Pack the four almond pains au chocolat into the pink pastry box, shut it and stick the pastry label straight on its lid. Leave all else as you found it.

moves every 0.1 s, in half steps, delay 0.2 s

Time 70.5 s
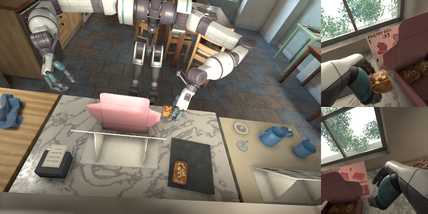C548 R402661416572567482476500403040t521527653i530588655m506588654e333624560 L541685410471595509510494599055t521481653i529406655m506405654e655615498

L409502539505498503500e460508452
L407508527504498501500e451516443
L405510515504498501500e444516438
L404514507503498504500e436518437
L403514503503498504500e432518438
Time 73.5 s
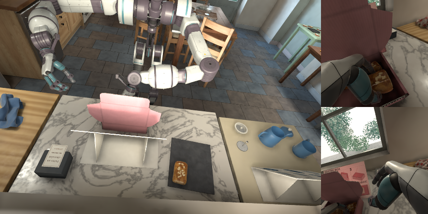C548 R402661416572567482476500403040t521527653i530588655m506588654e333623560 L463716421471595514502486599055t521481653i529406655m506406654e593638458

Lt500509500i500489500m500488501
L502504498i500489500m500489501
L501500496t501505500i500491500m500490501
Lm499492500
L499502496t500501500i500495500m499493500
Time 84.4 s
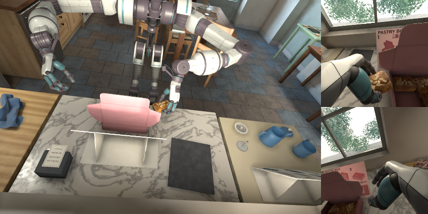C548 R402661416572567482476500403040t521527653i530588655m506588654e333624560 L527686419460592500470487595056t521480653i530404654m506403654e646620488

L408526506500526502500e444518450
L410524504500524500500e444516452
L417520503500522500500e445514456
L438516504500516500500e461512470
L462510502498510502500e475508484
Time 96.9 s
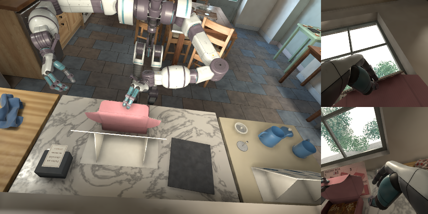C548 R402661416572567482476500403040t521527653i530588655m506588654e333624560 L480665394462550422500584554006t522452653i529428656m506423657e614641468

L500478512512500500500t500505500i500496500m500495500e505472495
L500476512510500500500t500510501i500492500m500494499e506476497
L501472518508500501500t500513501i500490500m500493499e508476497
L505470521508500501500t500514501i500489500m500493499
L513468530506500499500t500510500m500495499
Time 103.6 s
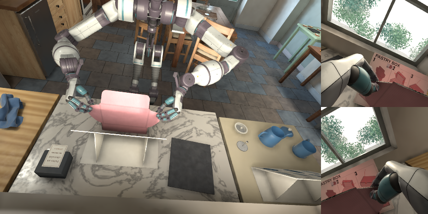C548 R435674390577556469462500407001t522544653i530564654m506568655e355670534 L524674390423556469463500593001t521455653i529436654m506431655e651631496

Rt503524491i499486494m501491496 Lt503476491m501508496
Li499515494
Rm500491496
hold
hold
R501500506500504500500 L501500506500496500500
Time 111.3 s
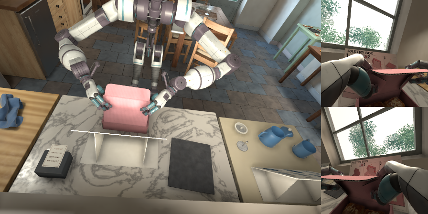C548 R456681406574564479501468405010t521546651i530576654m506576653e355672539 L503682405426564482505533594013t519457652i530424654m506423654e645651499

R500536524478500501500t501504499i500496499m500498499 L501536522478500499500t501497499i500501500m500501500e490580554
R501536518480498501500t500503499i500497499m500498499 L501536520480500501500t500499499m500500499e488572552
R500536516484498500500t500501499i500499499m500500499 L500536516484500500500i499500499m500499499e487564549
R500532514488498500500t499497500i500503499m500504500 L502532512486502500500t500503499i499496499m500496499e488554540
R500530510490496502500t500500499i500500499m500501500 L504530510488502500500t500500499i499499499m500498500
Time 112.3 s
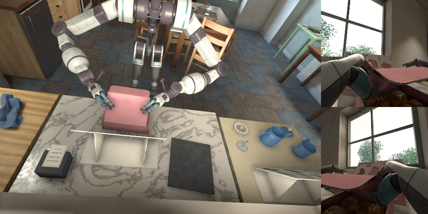C548 R456694415573558465508441419026t521538651i529583653m506586653e345654541 L505695414425559468511558581030t521465651i529416653m506413653e644673516

R484504499501488508500t500490501i500505501m500502501e487438470 L516504498499510492500i501501500
R484504499501488508500t501505500i500499500m500499500e492446473 L516504498501512492500t500498500i500504500m500499500
R484504499502488510500t501518498i500491499m500495499e494446473 L516502498500514490500t500490499i500504499m500502499
R483502497502486512500t502528496i500485498m500491498e494448473 L517502495500514490500t500480497i500509499m500505499
R483502495500484512500t502527494i500483497m500490498e497450470 L519502495500514490500t502474494i500514497m500508498
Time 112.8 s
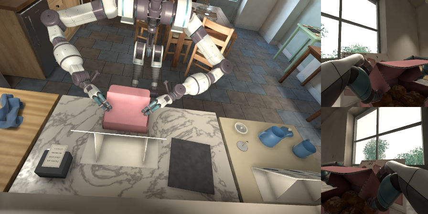C548 R451696415572563472519442421050t521524653i529594655m506594655e341638532 L508697413427563475523558578050t522477654i530408655m506406655e648663512

R483502495500484512500t502514496i500487497m500493498e499450470 L519500495502516488500t502478494i500513497m500507498
R485498496502486510500t501502500i500493499m500496500e501462478 L513496494500514490500t501488497m500506499
R490502498503490508500t499493503i500498501m500499501e500478488 L512500496501510492500t499503502i500502500m500502501
R494502499503494506500t499490503i500503501m500502501e501490492 Lt498512505i500496502m500499502
Rt499485503i500503501m500501501 L502498500502502498500i500495502
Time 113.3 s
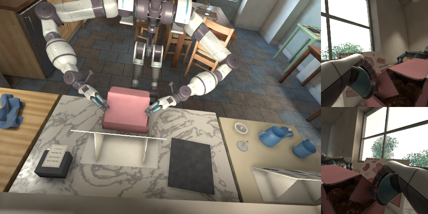C548 R447697414569570481535445424014t523549649i530581653m506584653e341628527 L513697413430570484538555574013t523451648i530421652m506415653e651648505

Rt500484502i500506501m500504501 Lt499515503i500494502
Ri500506501 Lt500512501i500494501m500498500
Rt500493501i500505501
Ri500503500 Li500497500
hold
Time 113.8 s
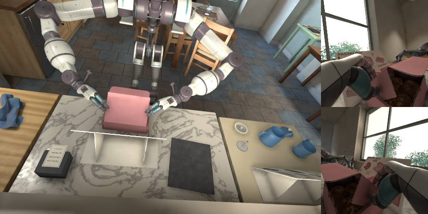C548 R446697414568571483538446424039t522529653i530589655m506588654e341627526 L513697413431571485540554574037t521470653i530412655m506413654e652646504

hold
Ri500499500
Ri500498500 L500500500t500503500i500498500m500497500
Rm499500500 L502496498t500506500i500494500m500493500
Ri500498500 L504494497t500509500i500491499m500489500
Ri500497500 L505488495t500511500i500490500m500489500
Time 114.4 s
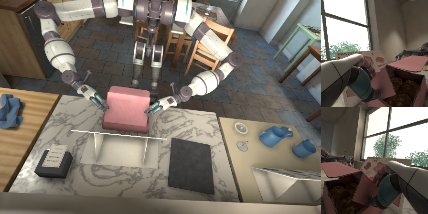C548 R446697414568571483537446425042t521527653i530591655m506588654e341627526 L513697413431571486540554574045t521474653i530408655m506409654e652645504

L511484494t500512500i500490500m500490500
Ri500496500 L526480496t500512500i500490500m500490500
Ri500496499m501500500 L533476501502498500500t500511500i500490500m500490500
L526460508508494501500
L509446517516492501500
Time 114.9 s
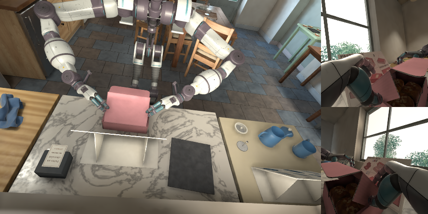C548 R446697414568571483537446425041t521527653i530589655m505588654e341627526 L518692412431571485540554574078t521491653i530392655m506393654e655640505

L491436522523490503500
L479434523525488502500e503412479
L469436525527486502500e496420476
Ri500497500 L460442527529486502500e485428468
L445452523531486501500
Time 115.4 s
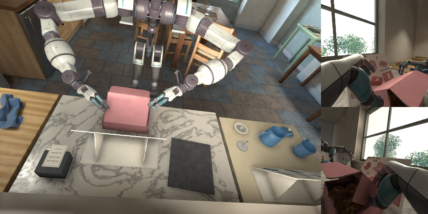C548 R446697414568571483537446425041t521527653i530589655m506588655e341627526 L516676418431572492530538587086t521495653i530389655m506389654e657619502

Ri500496500 L432464519531486501500
L421478514529486502500
Ri500496499 L415486513529484502500e441480430
L413490512529484502500
L411490512529486502500
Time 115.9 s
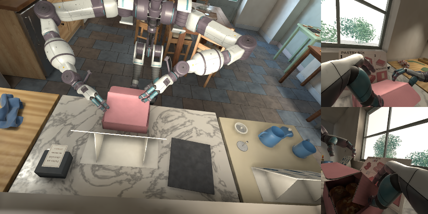C548 R446697414568571483538446424040t521527653i530588655m506588654e341627526 L497667423429571503516512598086t521495653i530389655m506389654e646609487

L413496512529486502500e429490434
L419500511524486500500e426494439
L428510507518490499500e433508450
R498498500t500499500i500499499m500501500 L438524506512494500500e445520460
R498494498t500498500i500500499m500502500 L452534505506496501500e455528471
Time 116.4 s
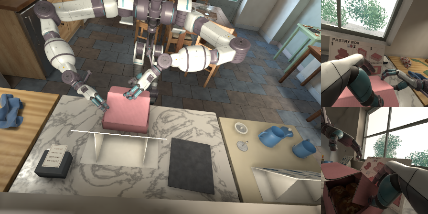C548 R446697414568571483538446424040t521527653i530588655m506588654e341627526 L475667426428568511504488599086t521495653i530389655m506389654e627608471

R495490497 L462538504e462534478
R487482496t500499500 L474530502
R475482498i500499500 L482522503
R466482503500504498500
R461486510504508497500 L498502500
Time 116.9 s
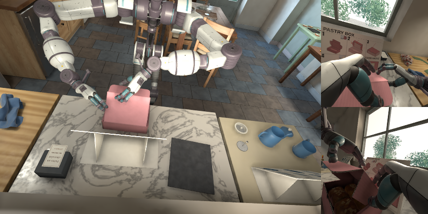C548 R443694413568571483538446424044t521526653i530590654m506590655e340625527 L465675427427567512502485599086t521495653i530389655m506389654e618615465

R471492519509516495500i500500501
R485500523511524492500i500501501
R495506523511522492500
R497504517509516495500 Lt500501500
R500502512505514495500
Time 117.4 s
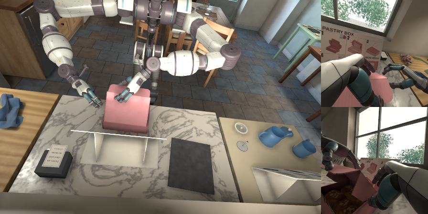C548 R437692418569569478523451416044t521526653i530590655m506590655e337625538 L465675428427567512502485599086t521495653i530389655m506389654e618616465

R500504512505514495500
R498504512506512497500
R499500508504508497500
R503500506504508497500
R503502506504508497500
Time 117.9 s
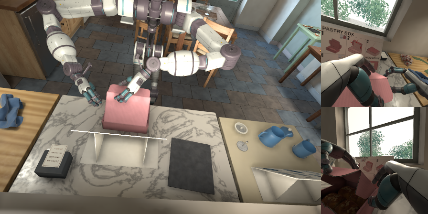C548 R437693421568568474511455411044t521526653i530590655m506590655e336630545 L465675428427567511502485599087t521496653i530389655m506389654e618615465

R497504509504506497500
R501502508504504497500 Lt500499500
R509500505504504497500e508548525
R509502505504506497500e513566532
R499502508504508497500e515566542
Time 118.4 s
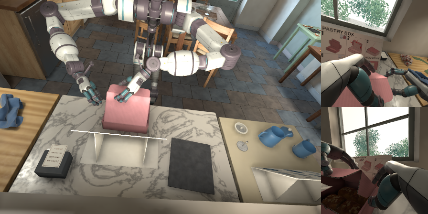C548 R438693422568568473505458409044t521526653i530590655m506590655e337638550 L465675428427567511502485599086t522496653i530389655m506389654e618616465

R489502510504510497500e516562548 L498500500
R490502516505514495500
R495506519507518495500
R497506519509522495500
R501506518513526492500
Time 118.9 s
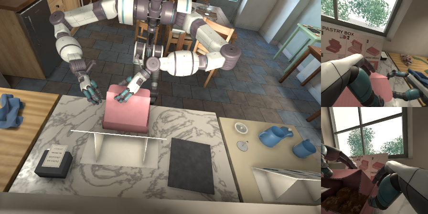C548 R437694426568567469494463407044t521526653i530590655m506590655e343658564 L465675427427567512502485599086t522495653i530389655m506389654e618616465

R507510519515530492500
R513512516515530492500
R518514511515530492500
R521516505515530492500
R523516503513528492500 Lt499500499
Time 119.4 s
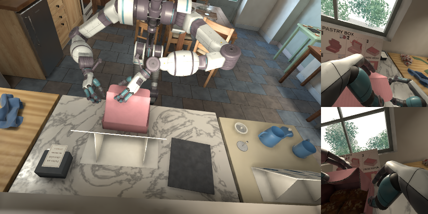C548 R438697430564566461467477408044t521526653i530590655m506590655e365689579 L465675428427567512502485599086t522495653i530389655m506389654e618616465

R520510501509520495500
R514506500506512497500
Lt499500500
R504500499
R502498500500500500500
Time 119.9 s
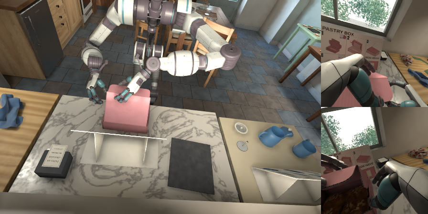C548 R441699430560566456452486414044t521526653i530590655m506590655e381703580 L465675428427567511502485599086t522495652i530389655m506389654e618616465

Lt499500501
R502502498
R502512498
R502518498 L502500498498500500500
R500520498 L501498496496500501500
R500516500 L501498494496500501500
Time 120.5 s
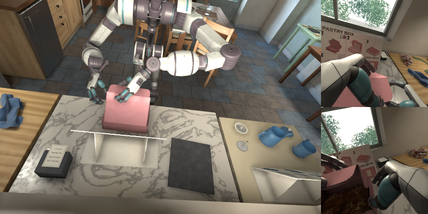C548 R441701430560566456452486414044t521526653i530590655m506590655e382704580 L465675427427567511502486599086t521495654i530389655m506389654e618616465

R500512500 L501498494494500499500
R502512498 L503502493492500499500t500499500i500501500m500501500
R502510498t497499500 L501508496488500500500
Rt496499500 L502514498484500500500t500494500i500504500m500503500e503528506
Rt495498500 L500516502478500501500t500488500i500508500m500504500e503540508
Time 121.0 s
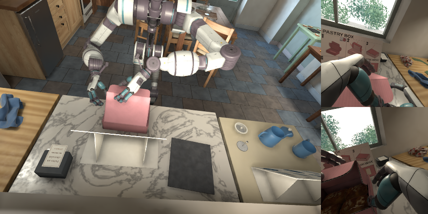C548 R441703430561566456452487414043t525527653i530590655m506590655e382704581 L465675426427568507502492600087t521496654i530389655m506389654e619618466

Rt494498500 L501518504474500500500t500485500i500510500m500505500
Rt494498500 L501524504472500500500t501478499i500513500m500507499
Rt493497500 L500524500470500503500t500484499i500509500
Rt493497500 L500528500470500503500t499505500i500495500m500501501e503564518
L500530502472498500500t499502500i500501500m499500501e500560516
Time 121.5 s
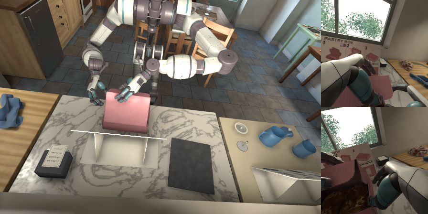C548 R441703430561566456452487413043t524527653i530590655m506590655e382704581 L466679427427568492503514599066t522484654i530402655m506394654e620631469

Rt492497500 L500530500472498500500t499493499i500507499m499502500e499562518
Rt492496500 L498528500472500502500t499480497i500514498m500506499e499562520
Rt491496500 L498526500472500502500t500474497i500516498m500508499e499558522
L500528500472500502500t500481497i499511498m500505499e497556523
Rt491496500 L500532502474500502500t501478497i499516498m500507500
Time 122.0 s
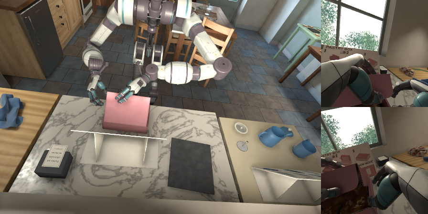C548 R441703430561566456452487414043t523527653i530590655m506590655e382704581 L465685427426563475502540592059t523481653i530406654m506398654e620646473

L501536504478500499500t501478496i499518497m500508499
Rt491495500 L501532504482500501500t500487498i499512499m500507500
L501532504486500500500t499496499i500505499m500502500
Rt490495500 L501532506490500500500t500501500i500499500m500497500e496526513
L501530504m500498500e497518509
